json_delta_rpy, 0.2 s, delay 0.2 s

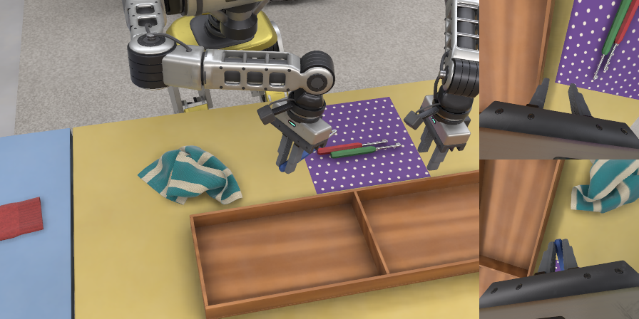R 491 -69 94, 9 -24 -97, -93 -36 0, 14. L 551 223 65, -1 -5 -100, -99 16 0, 38. Base. Camera 1155 -414 973, -61 23 -76, 35 94 0

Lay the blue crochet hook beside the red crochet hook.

{"right": {"position": {"x": -11.9, "y": 40.2, "z": -5.1}, "rotation": {"roll": 0.1, "pitch": 0.0, "yaw": -9.1}, "grip": 0.00}}
